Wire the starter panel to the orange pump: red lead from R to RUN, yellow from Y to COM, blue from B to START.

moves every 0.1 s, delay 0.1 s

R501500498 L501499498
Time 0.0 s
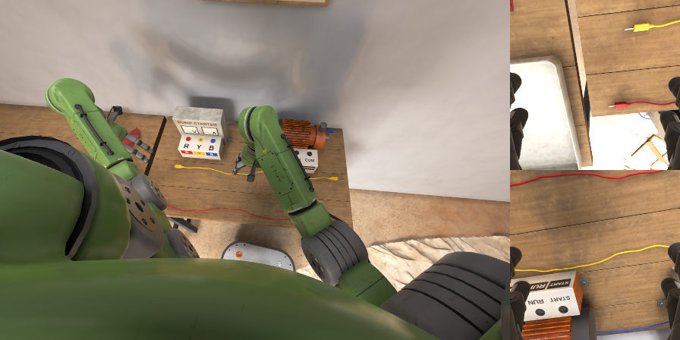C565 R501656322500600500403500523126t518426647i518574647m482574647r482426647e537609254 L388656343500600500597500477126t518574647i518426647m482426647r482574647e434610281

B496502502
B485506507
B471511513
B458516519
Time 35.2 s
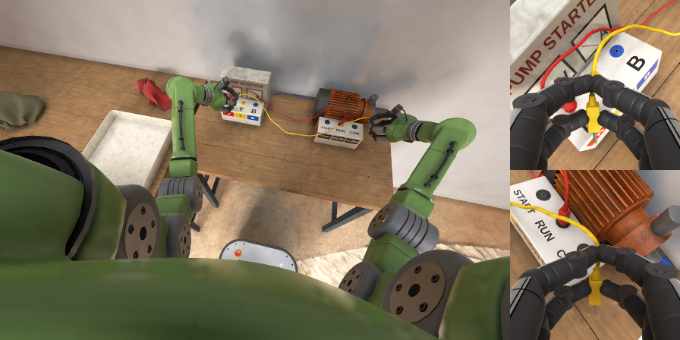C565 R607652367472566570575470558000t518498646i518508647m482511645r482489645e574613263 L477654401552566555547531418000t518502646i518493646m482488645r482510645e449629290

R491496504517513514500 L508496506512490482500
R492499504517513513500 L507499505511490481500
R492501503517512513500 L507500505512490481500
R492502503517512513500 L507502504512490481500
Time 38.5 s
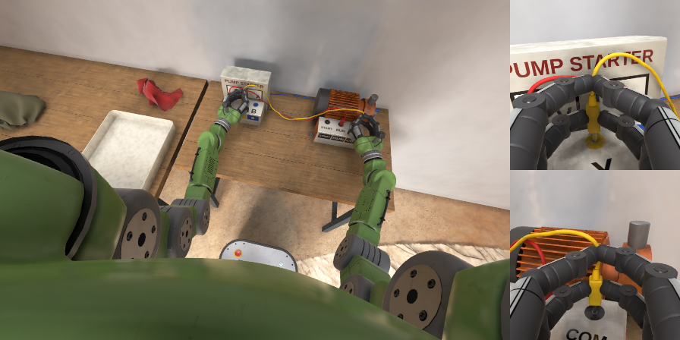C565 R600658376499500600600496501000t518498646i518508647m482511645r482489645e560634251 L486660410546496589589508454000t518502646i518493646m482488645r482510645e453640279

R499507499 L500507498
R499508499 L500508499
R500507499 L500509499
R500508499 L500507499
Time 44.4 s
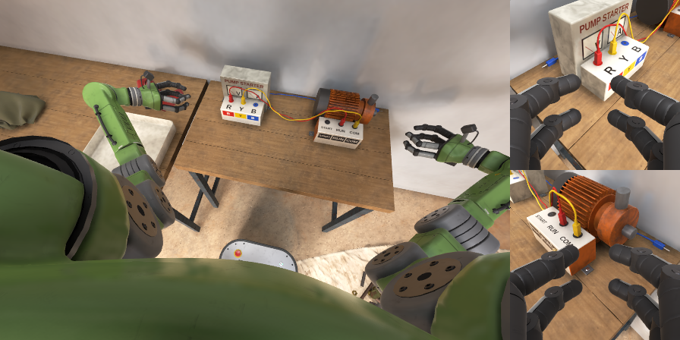C565 R633645348449544574582500557026t519479646i518521647m482521647r482479647e598608262 L432645395579544543548500412026t518521646i518479647m482479647r482521647e423621301

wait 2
L500500499
L500500499
hold
L501500499
hold
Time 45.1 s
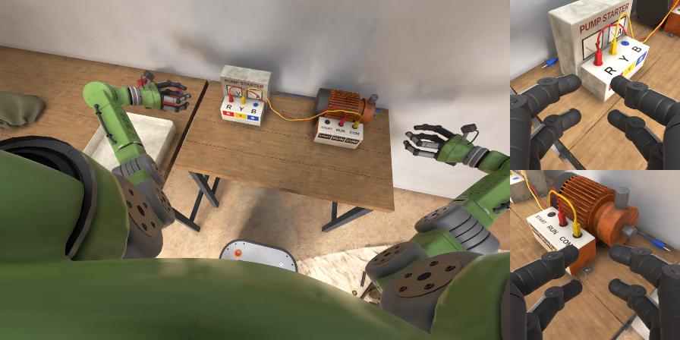C565 R633645348449544574582500557026t519479646i518521647m482521647r482479647e598608262 L433645395579544543548500412026t518521646i518479647m482479647r482521647e423621301

hold
B502500500
B509500500
B519500500
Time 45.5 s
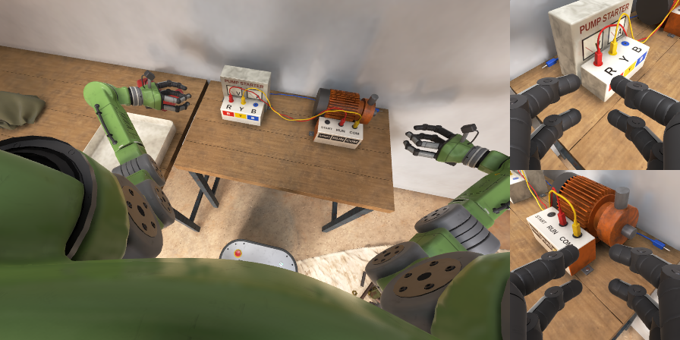C565 R633645348449544574582500557026t519479646i518521647m482521647r482479647e598608262 L433645395579544543548500412026t518521646i518479647m482479647r482521647e423621301

B529499500
B537499501
B544499501
B549500501
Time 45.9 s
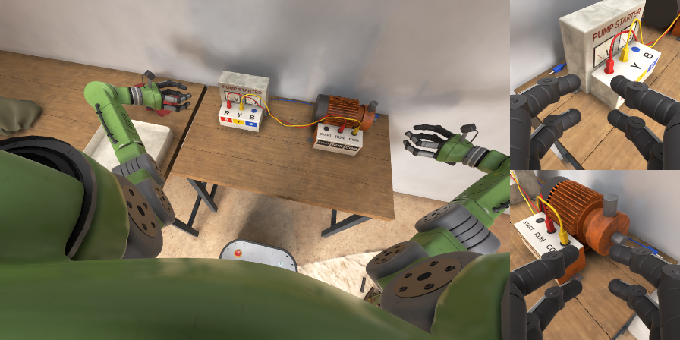C565 R633645349449544574582500557026t519479646i518521647m482521647r482479647e599608263 L433645396579544543548500412026t518521646i518479647m482479647r482521647e424621302

B552499500
B552499500
B551499500
B548500501
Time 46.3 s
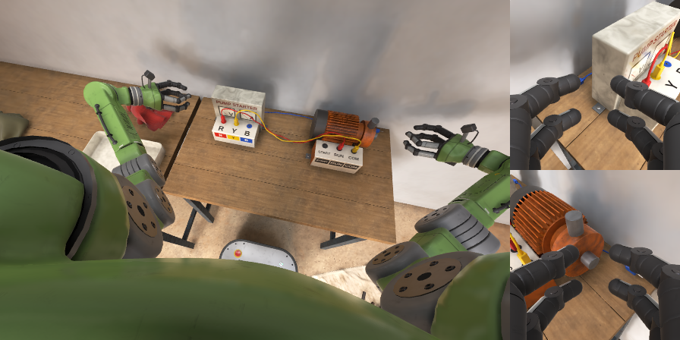C565 R633645348449544574582500557026t519479646i518521647m482521647r482479647e598608262 L433645395579544543548500412026t518521646i518479647m482479647r482521647e424621301

R499499497 B543499501
B535499501
B527499500
B518500500
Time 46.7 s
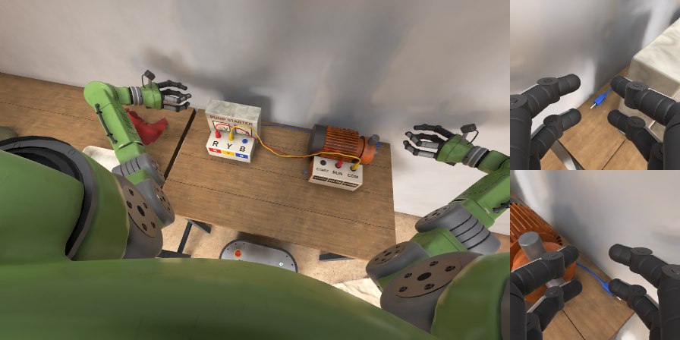C565 R633645349449544574582500557026t519479646i518521647m482521647r482479647e599608263 L433645396579544543548500412026t518521646i518479647m482479647r482521647e424621303

B509500500
hold
hold
hold
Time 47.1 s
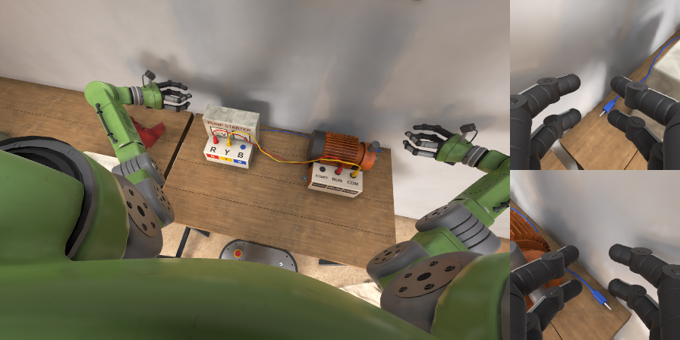C565 R633645349449544574582500557026t519479646i518521647m482521647r482479647e599607263 L433645396579544543548500412026t518521646i518479647m482479647r482521647e423621302

hold
hold
hold
hold
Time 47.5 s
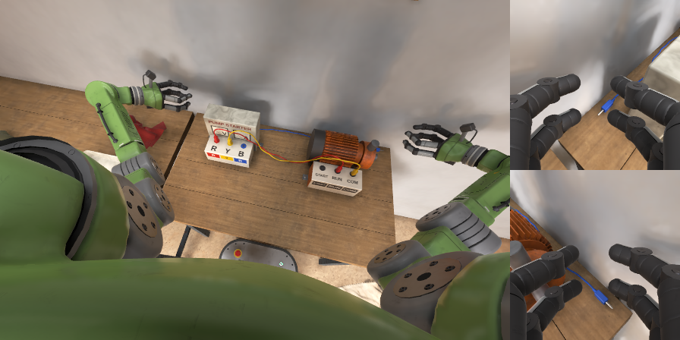C565 R633645350449544574582500557026t519479646i518521647m482521647r482479647e599607265 L433645397579544543548500412026t518521646i518479647m482479647r482521647e424621304

hold
hold
hold
R500501499 L500501499
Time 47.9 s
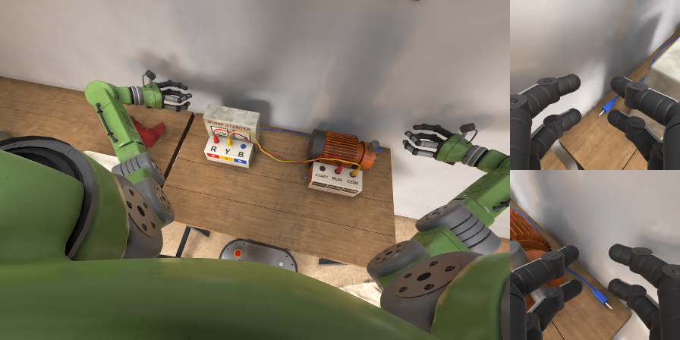C565 R633645350449544574582500557026t519479646i518521647m482521647r482479647e599607264 L433645397579544543548500412026t518521646i518479647m482479647r482521647e424621304

R500506500e501506501 L500506500e500506501
R499514500e500515501 L500514500e500514501
R499521499e500521501 L500521499e500520501
R500526499e501522501 L500526499e500522501
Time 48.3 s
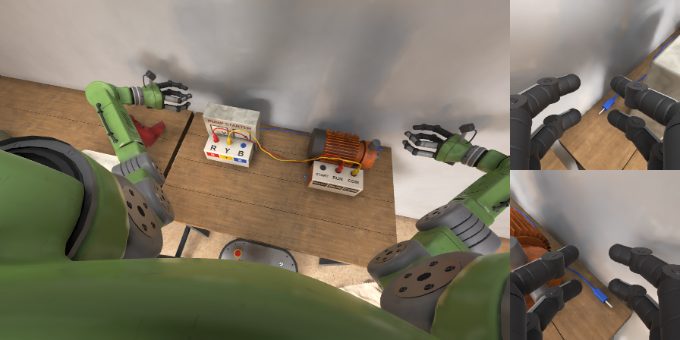C565 R633645350449544574582500557026t519479646i518521647m482521647r482479647e599608265 L433645397579544543548500412026t518521646i518479647m482479647r482521647e424621304

R500525499e501522501 L500525499e500522501
R500523499e501522501 L500523499e500522501
R500521499e500522501 L500521499e500522501
R499521499e500522501 L499521498e500522501
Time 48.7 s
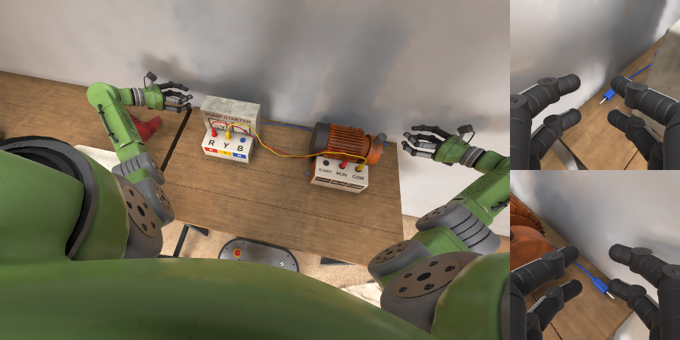C565 R633647350449544574582500557026t519479646i518521647m482521647r482479647e599608265 L433647397579544543548500412026t518521646i518479647m482479647r482521647e424621304

R499520499e500522501 L499520499e500521501
R499520499e500521501 L500520499e500521501
R500517499e500520501 L500517499e500521501
R500510499e500515500 L500510499e500516501
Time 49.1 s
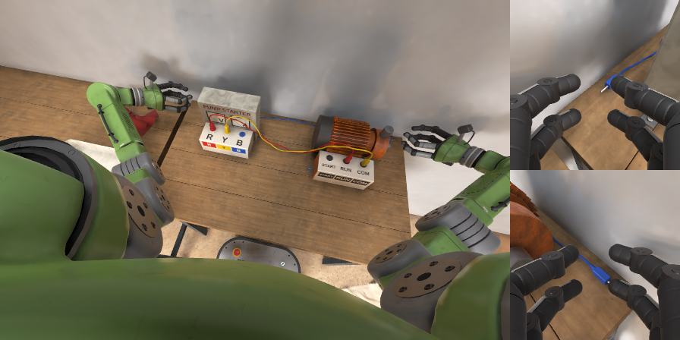C565 R633646350449544574582500557026t519479646i518521647m482521647r482479647e599608265 L433646397579544543548500412026t518521646i518479647m482479647r482521647e424621304

hold
hold
hold
hold
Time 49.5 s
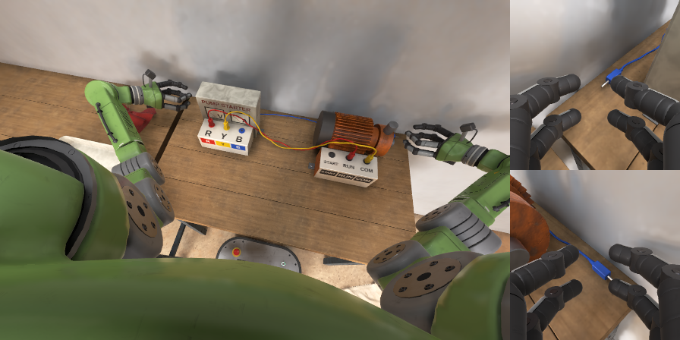C565 R633645350449544574582500557026t519479646i518521647m482521647r482479647e599607264 L433645397579544543548500412026t518521646i518479647m482479647r482521647e424621304

hold
R494504506502500498500t500501499i500497499m500498499r500503499
R489508513504500497500t500507498i500489497m500490497r500511497
R486511517505500496500t500501500i500497500m500498500r500503500
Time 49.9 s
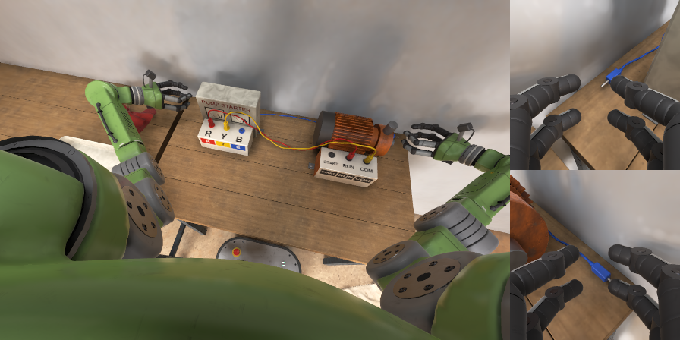C565 R631646352450543575582498557023t519480646i518519646m482519646r482481646e599608265 L433645397579544543548500412026t518521646i518479647m482479647r482521647e424621304

R486511518505500496500t500507498i500490497m500490497r500510497
R486512517504500496500t500498501i500505501m500504501r500495501
R487511515504500496500
R492510509i500507502m500506502
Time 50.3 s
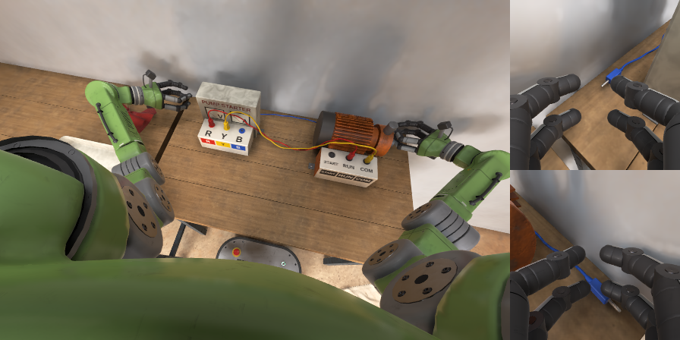C565 R626651360452541577582490557015t519483645i518514645m482515645r482486645e595612267 L433645397579544543548500412026t518521646i518479647m482479647r482521647e424621304

R497510503r500497501
R500509499
R501508498
R501504499
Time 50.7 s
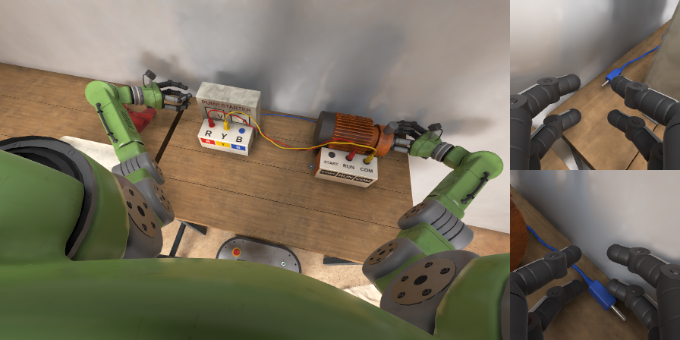C565 R625655361452541578581487557022t519481646i518519646m482519646r482481646e594613268 L433645397579544543548500412026t518521646i518479647m482479647r482521647e424621304

R500503498
R499502497
R500501495
R500501494
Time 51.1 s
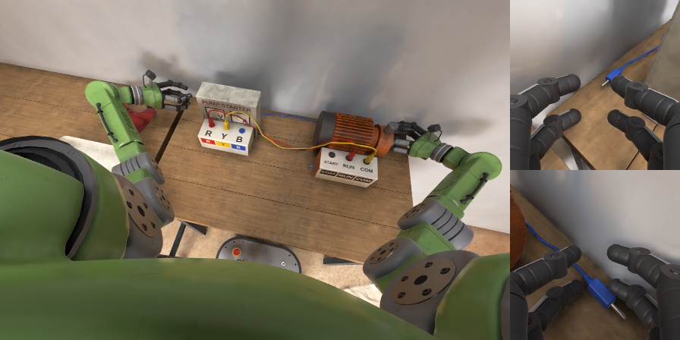C565 R625656361452541578581487557022t519481646i518519646m482521647r482481646e594614268 L433645397579544543548500412026t518521646i518479647m482479647r482521647e424621304

R501500494
R501499494
R500499494
hold
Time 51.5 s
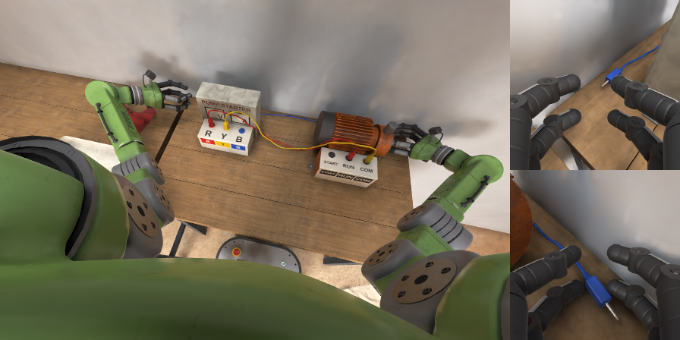C565 R625656359452541578582487556022t519481646i518519646m482519646r482481646e594614266 L433645397579544543548500412026t518521646i518479647m482479647r482521647e424621304

R500498498
R500493500
R501486500
R503482493
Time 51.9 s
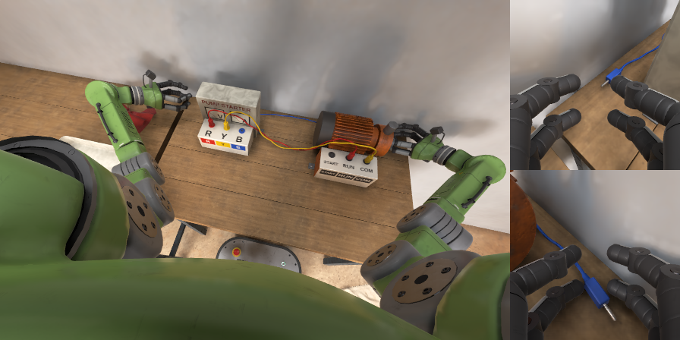C565 R625654359452541578582487557022t519481646i518519646m482519646r482481646e593614266 L433645397579544543548500412026t518521646i518479647m482479647r482521647e424621304

R507482486
R505488488
hold
R500499499
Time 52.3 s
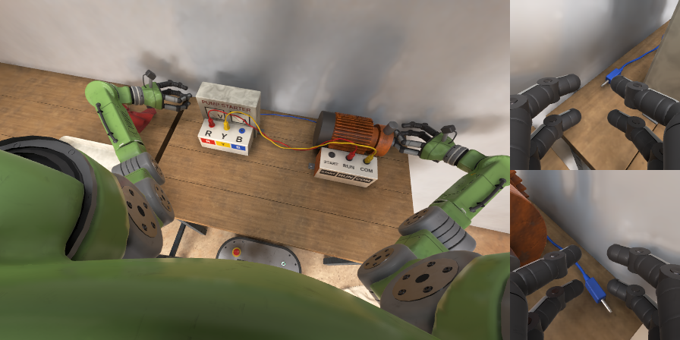C565 R627649355453541578582487556022t519481646i518519646m482519646r482481646e593613264 L433645397579544543548500412026t518521646i518479647m482479647r482521647e424621304

hold
hold
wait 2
R500499499
R500499499
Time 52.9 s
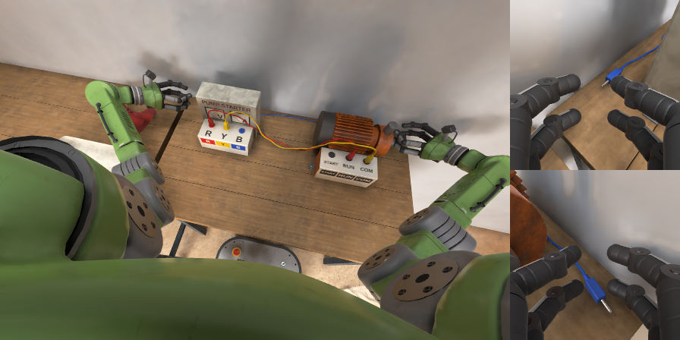C565 R627649355452541578581487557022t519481646i518519646m482519646r482481646e593613264 L433645397579544543548500412026t518521646i518479647m482479647r482521647e424621304

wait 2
R500500501498500501500t500501500i500497499m500497499r500503499
R500501503495499502500t500505499i500492498m500492498r500508498
R499504506494498503500t500501500i500498500m500498500r500502500
R499507507494499504500i500503501m500502501r500498501
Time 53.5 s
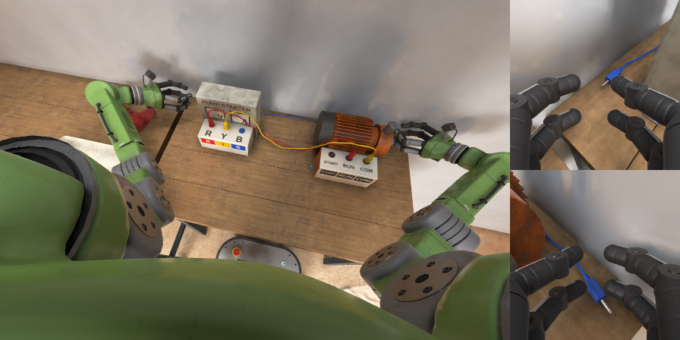C565 R627649356451543575581492558015t519484646i518515645m482515645r482485645e595612265 L433645397579544543548500412026t518521646i518479647m482479647r482521647e424621304

R499509506494499503500t500498501i500504501
R498508504495499502500
R498509502
R499510501
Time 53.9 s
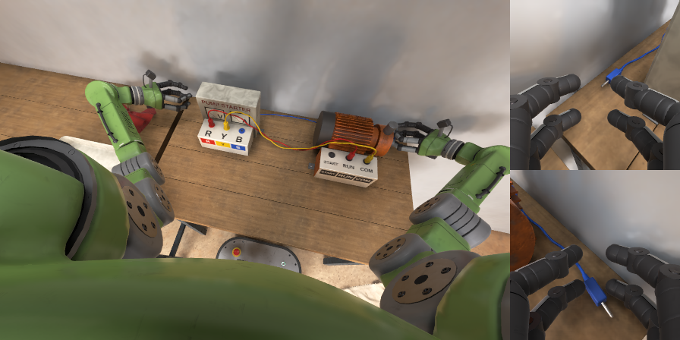C565 R627653359447547571580500560020t519482647i518518646m482518646r482482647e598608269 L433645397579544543548500412026t518521646i518479647m482479647r482521647e424621304

R500510500
R500507500
R500505499
hold
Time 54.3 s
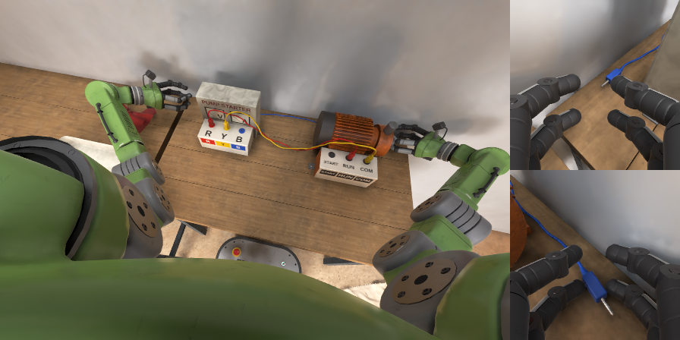C565 R627657359447547571580500560020t519482647i518518646m482518646r482482647e599608271 L433645397579544543548500412026t518521646i518479647m482479647r482521647e424621304

hold
hold
Rt500505500i500496500m500495500r500505500
hold
Rt500505500i500496500m500495500
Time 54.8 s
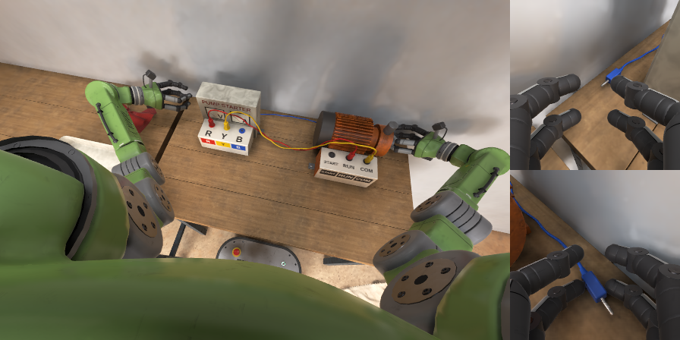C565 R627657359448547571580500559016t519484647i518516646m482516647r482482647e599608271 L433645397579544543548500412026t518521646i518479647m482479647r482521647e424621304

Rt500505500i500495500m500495500r500506499
Rt500505500m500499500r500502499
Rt500505500i500495500
Rt500505500i500495500
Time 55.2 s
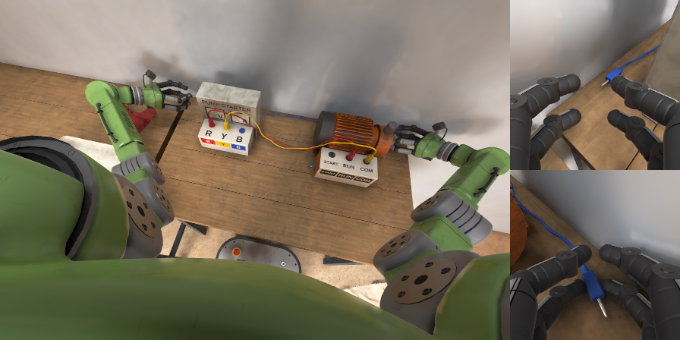C565 R627657359448547571580500559004t519491647i518511646m482513647r482483647e599608271 L433645397579544543548500412026t518521646i518479647m482479647r482521647e424621304

Rt500504500i500495500
Rt500503500i500495500r500501500
Rt500504497i500494497m500493497r500507497
Rt500507496i500490495m500489496r500512496
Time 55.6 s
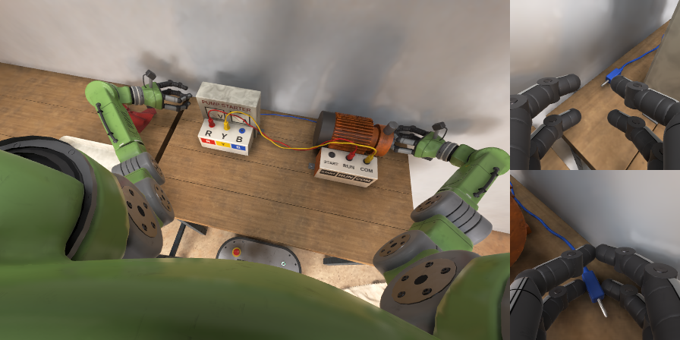C565 R627657359448547571580500559000t519494647i518508647m482513647r482483647e599608271 L433645397579544543548500412026t518521646i518479647m482479647r482521647e424621304

Rt500503498i500496497m500495498r500506498
Ri500497498
Rm500497499
hold
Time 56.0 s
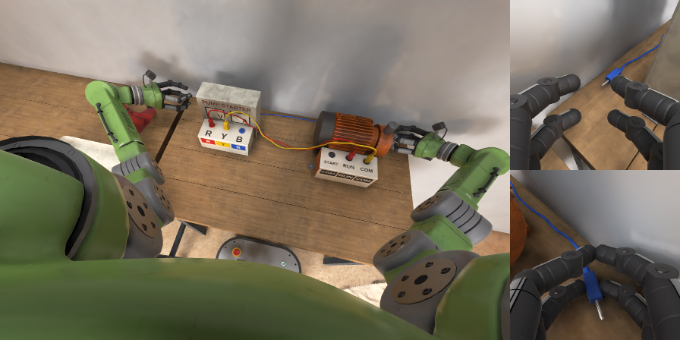C565 R627657359448547571580500559000t519495646i518508646m482511646r482484646e599608271 L433645397579544543548500412026t518521646i518479647m482479647r482521647e424621304

Rt500502499
hold
R501494497
R502482495
R504470494500500500500
R503465493i500497499
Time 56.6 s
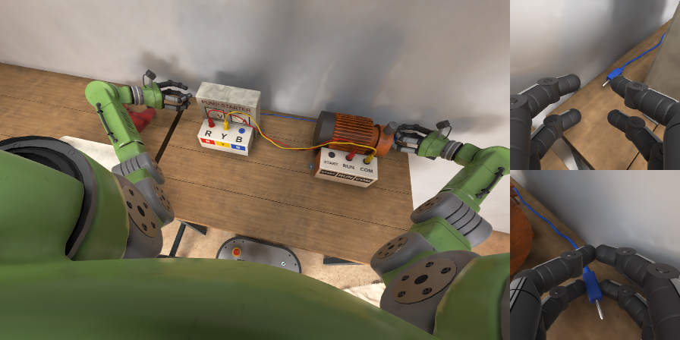C565 R627653358448547571581500559000t519495646i518507646m482511646r482484646e598608270 L433645397579544543548500412026t518521646i518479647m482479647r482521647e424621304

R502458494
R499451494499499500500
R498441495499498499500
R496436495498498499500
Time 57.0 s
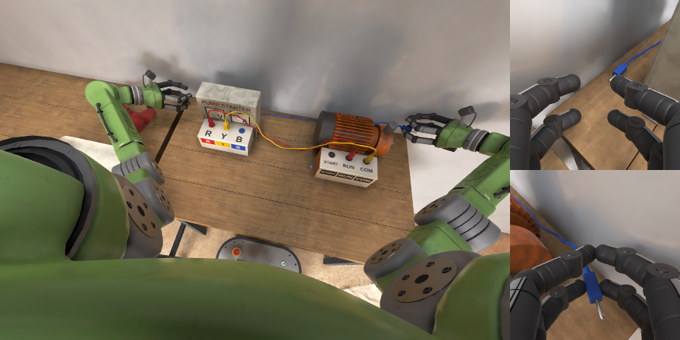C565 R628635356448548570580500560000t519495646i518508646m482511646r482484646e597604268 L433645397579544543548500412026t518521646i518479647m482479647r482521647e424621304

R494433496498498499500
R492432496499497499500
R489432497499497499500
R485434498499498499500
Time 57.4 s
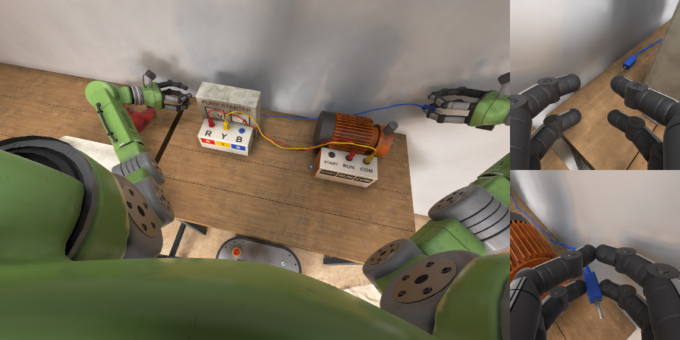C565 R625607354447551568579500562000t519495646i518508646m482511646r482484646e597593268 L433645397579544543548500412026t518521646i518479647m482479647r482521647e424621304

R480436500499498499500
R475437501e496473507
R471439503499498500500
R467441504t500503499i500496499
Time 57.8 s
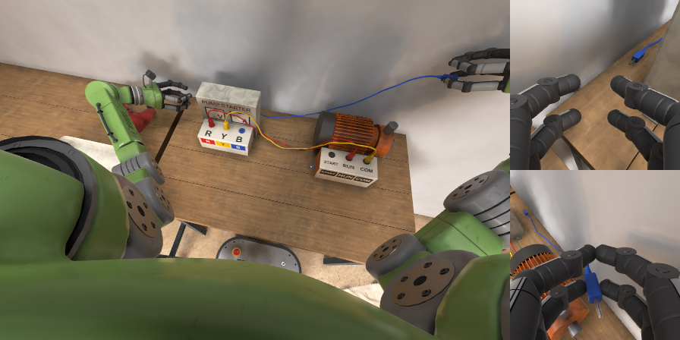C565 R617581355446552566577499563000t519495646i518508646m482511646r482484646e595581270 L433645397579544543548500412026t518521646i518479647m482479647r482521647e424621304

R463444505499499500500
R461446505i500496498
R460445506
R461446506500499500500t500502499e490476514
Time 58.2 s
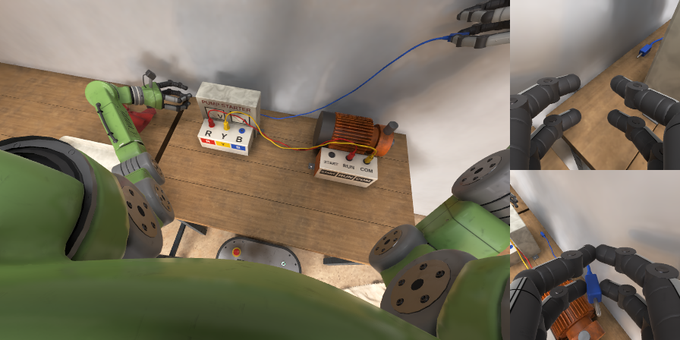C565 R601558358446554565577500564000t519495646i518508646m482511646r482484646e590569273 L433645397579544543548500412026t518521646i518479647m482479647r482521647e424621304

R461446505e491476517
R461447505500499499500
R460447505
R460446506e488467517 Le500501501
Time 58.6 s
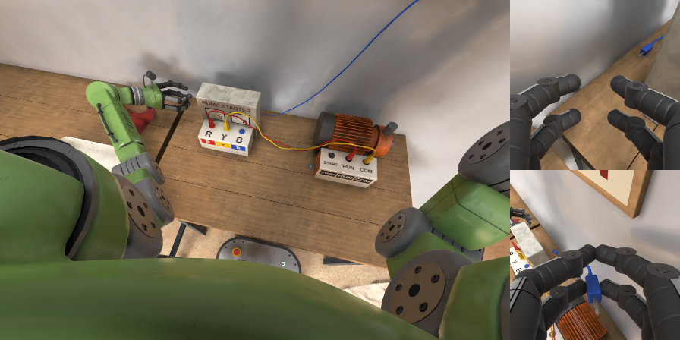C565 R585536361446555564576500565000t519495646i518507646m482511646r482485646e586559278 L433646397579544543548500412026t518521646i518479647m482479647r482521647e424621304

R460445506500499500500e488465518 Le500502501
R461446505e487463518 Le500502501
R460447505500500500500e485463517 Le500502501
R459448505500500500500e482461516 Le500502501
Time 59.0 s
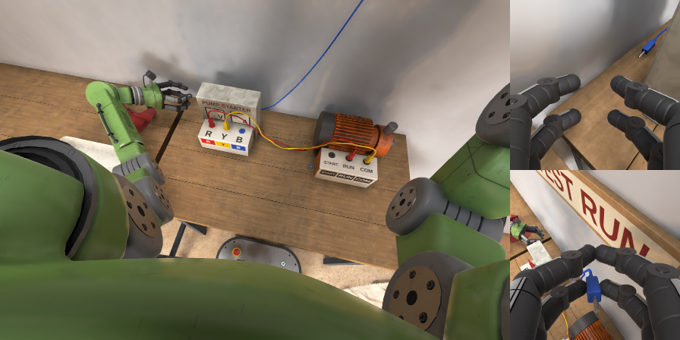C565 R568514364445556562575500566000t519495646i518507646m482511646r482485646e580543284 L433645397579544543548500412026t518521646i518479647m482479647r482521647e424621304

R459454505i500497499
R461464505
R464474505
R466481504
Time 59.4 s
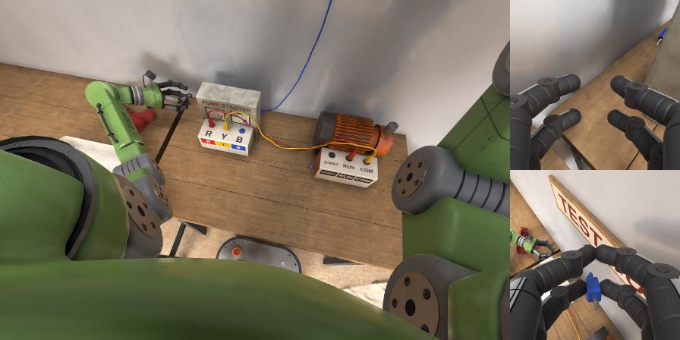C565 R551496367445556562575500566000t519495646i518508646m482511646r482485646e572527289 L433645397579544543548500412026t518521646i518479647m482479647r482521647e424622304

R467486504
R465490505
R466492505
R468493504e481498510
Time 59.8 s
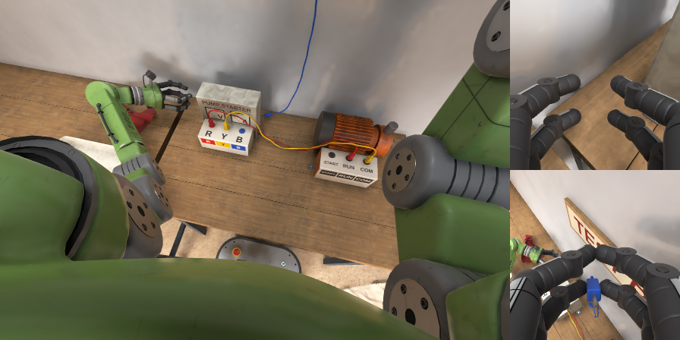C565 R536491370445556562575500566000t519495646i518508646m482511646r482485646e563522292 L433645397579544543548500412026t518521646i518479647m482479647r482521647e424622304

R477494502
R490498500
hold
hold
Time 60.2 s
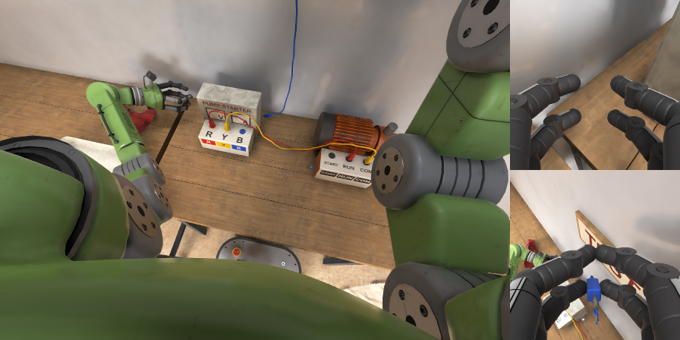C565 R528490371445556562575500566000t519495646i518508646m482511646r482485646e558522294 L434646397579544543548500412026t518521646i518479647m482479647r482521647e425622304

hold
Rt500503499i500496499
R500499497
hold
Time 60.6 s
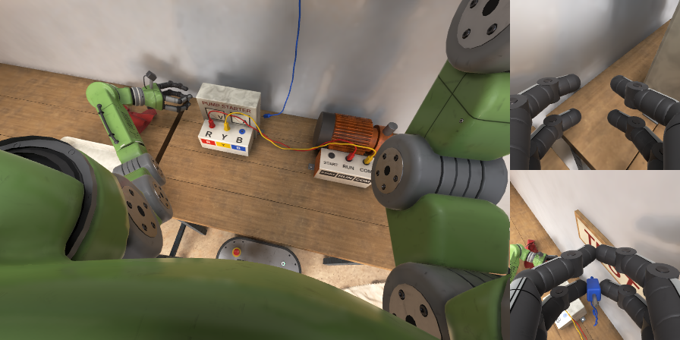C565 R528490371445556562575500566000t519495646i518508646m482511646r482485646e557522294 L433646397579544543548500412026t518521646i518479647m482479647r482521647e424622304

Ri500496498
hold
Rt500502499
hold
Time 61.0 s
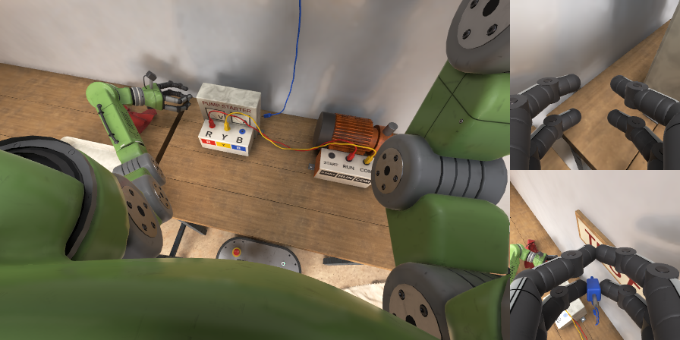C565 R528490371445556562575500566000t519495646i518508646m482511646r482485646e558522294 L434646397579544543548500412026t518521646i518479647m482479647r482521647e424622304

hold
R501495497 L500495499
R501488497e500489502 L501488499e500487501
R502480498e500481502 L501480498e500478501
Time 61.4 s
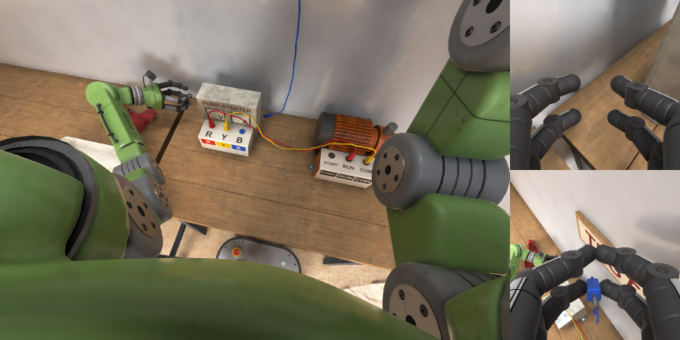C565 R528489371445556562575500566000t519495646i518508646m482511646r482485646e558522294 L433645397579544543548500412026t518521646i518479647m482479647r482521647e424622303

R502475498e500475502 L501473498e500472501
R502471498e500471501 L501470498e500473501
R501469498e500469501 L501468499e499473502
R501472498e500472501 L501472499e500474502
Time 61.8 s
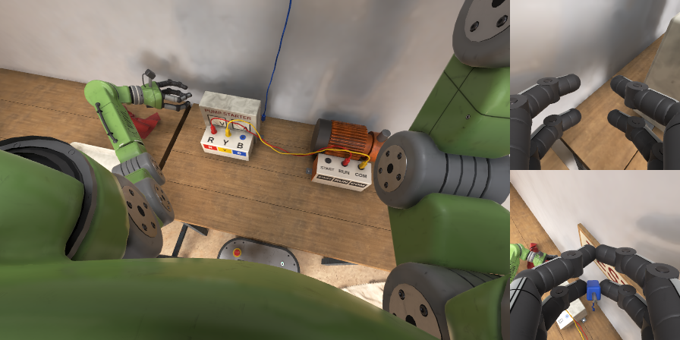C565 R529488371445556562575500566000t519495646i518508646m482511646r482485646e558522294 L434644397579544543548500412026t518521646i518479647m482479647r482521647e424622304

R501475498e500476501 L500474499e499475501
R501476498e500477502 L500476498e500476501
R501477498e500478502 L501477498e500476501
R501480498e500481502 L501480498e500476501
